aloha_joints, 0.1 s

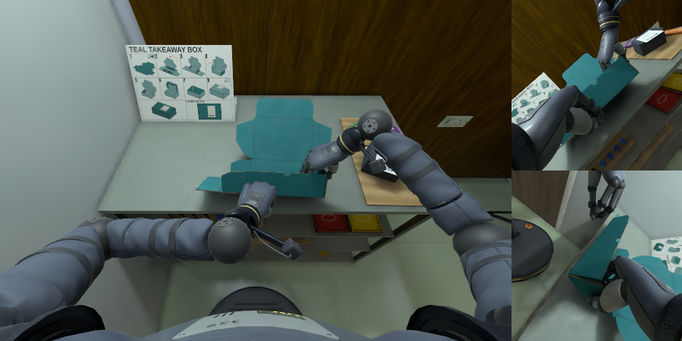R joints 36 41 -36 98 -100 87 124, 478 -192 903, 0 -9 -100, -3 100 -9, 27, tips 15 26 125, 21 69 126, 4 67 126, -13 63 122, -28 64 109. L joints 38 23 -81 135 -7 -92 68, 372 -32 936, 26 -14 -96, -90 32 -29, 0, tips 14 -43 124, 22 -52 126, 4 -53 125, -12 -51 122, -28 -53 109. Torso joints 736. Base. Head 0 54. Camera 124 0 1438, 59 0 -81, 0 -100 0
[0.662, 0.401, -1.419, 2.350, -0.130, -1.608, 1.195, 0.00, 0.014, -0.043, 0.124, 0.022, -0.052, 0.126, 0.004, -0.053, 0.125, -0.012, -0.051, 0.122, -0.028, -0.053, 0.109, 0.636, 0.718, -0.635, 1.716, -1.739, 1.514, 2.172, 0.28, 0.015, 0.026, 0.125, 0.021, 0.069, 0.126, 0.004, 0.067, 0.126, -0.013, 0.063, 0.122, -0.028, 0.064, 0.109, 0.736, 0.000, 0.000, 0.000, 0.000, 0.943]

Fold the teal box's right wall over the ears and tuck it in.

[0.658, 0.262, -1.478, 2.309, -0.210, -1.749, 1.200, 0.01, 0.015, -0.047, 0.123, 0.021, -0.049, 0.125, 0.004, -0.052, 0.124, -0.012, -0.051, 0.122, -0.028, -0.053, 0.109, 0.601, 0.733, -0.633, 1.749, -1.748, 1.492, 2.187, 0.25, 0.015, 0.029, 0.124, 0.021, 0.068, 0.125, 0.004, 0.067, 0.126, -0.013, 0.063, 0.122, -0.028, 0.064, 0.109, 0.736, 0.000, 0.000, 0.000, 0.000, 0.943]
